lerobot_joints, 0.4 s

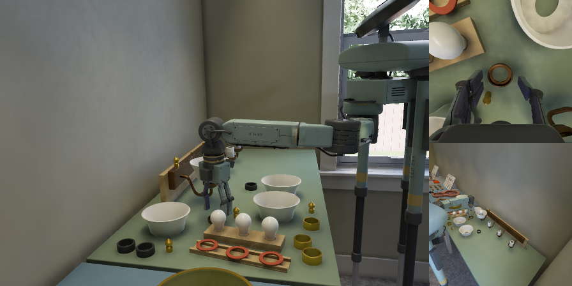R joints -49 96 88 78 84 93 118, 817 104 45, 0 0 -100, 54 -84 0, 70. Torso joints 610. Base. Camera 1040 1029 454, -23 -95 -21, -97 25 -5
{"j1.pos": -49.3, "j2.pos": 95.9, "j3.pos": 87.9, "j4.pos": 78.1, "j5.pos": 84.4, "j6.pos": 93.3, "j7.pos": 118.0, "grip.pos": 58, "t1.pos": 610.0, "forward.pos": 0.0, "left.pos": 0.0, "turn_left.pos": 0.0}

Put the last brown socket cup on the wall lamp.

{"j1.pos": -49.5, "j2.pos": 94.7, "j3.pos": 88.8, "j4.pos": 78.5, "j5.pos": 85.4, "j6.pos": 92.2, "j7.pos": 117.9, "grip.pos": 58, "t1.pos": 610.0, "forward.pos": 0.0, "left.pos": 0.1, "turn_left.pos": 0.0}
